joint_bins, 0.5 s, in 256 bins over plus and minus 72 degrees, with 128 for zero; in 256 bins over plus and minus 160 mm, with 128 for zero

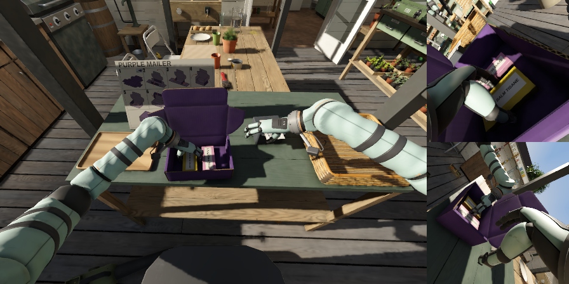R joints 44 64 -37 113 107 -54 -28, 478 -150 171, 29 21 -93, 14 95 26, 64, tips 13 1 104, 18 77 105, 4 78 105. L joints 43 31 -35 84 99 -86 -25, 492 94 20, 0 0 -100, -7 100 0, 65, tips 13 -1 105, 18 -78 106, 3 -78 105. Torso joints 257. Base. Head 0 45. Camera 132 -1 578, 63 0 -78, 0 -100 0

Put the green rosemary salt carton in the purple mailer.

128 128 128 128 128 128 128 201 128 128 128 128 128 128 128 128 128 129 129 128 129 129 127 130 207 128 128 128 128 128 128 129 128 128 128 128 128 128 128 128
